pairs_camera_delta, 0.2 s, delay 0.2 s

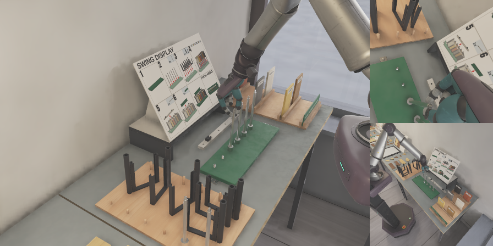R 170 -39 1202, 30 81 50, -95 26 15, 0, tips 14 35 124, 17 56 125, 7 44 69, -10 40 61, -21 40 55. Base. Camera 773, 1 -85 -53

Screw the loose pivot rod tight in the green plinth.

position x=+3 y=-1 z=+1 rotation rx=-0.5 ry=+51.6 rz=+31.8 grip=+1 thumb thumb_x=+3 thumb_y=+15 thumb_z=-5 index index_x=+2 index_y=-15 index_z=-6 middle middle_x=+0 middle_y=+0 middle_z=-4 ring ring_x=+0 ring_y=+1 ring_z=-3 little little_x=+0 little_y=+0 little_z=-2 | base forward=+0 left=+0 turn_left=+0.0
